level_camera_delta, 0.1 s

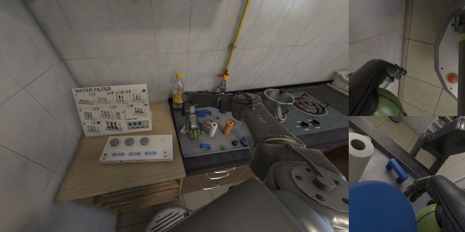R 117 581 436, 0 100 0, 18 0 -98, 66, tips 15 7 125, 24 88 126, 6 87 126, -10 40 66, -21 39 60. L -235 956 -185, 54 61 -59, 69 -71 -10, 96, tips 15 12 123, 21 -106 124, 4 -106 125, -13 -107 122, -28 -104 102. Base. Head -25 45. Camera 1443, 0 71 71, 100 0 0

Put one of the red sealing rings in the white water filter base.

R501504501500500499501t500500500i500500500m500500500r500500499l500500500 L500500500 B500500500 E501500
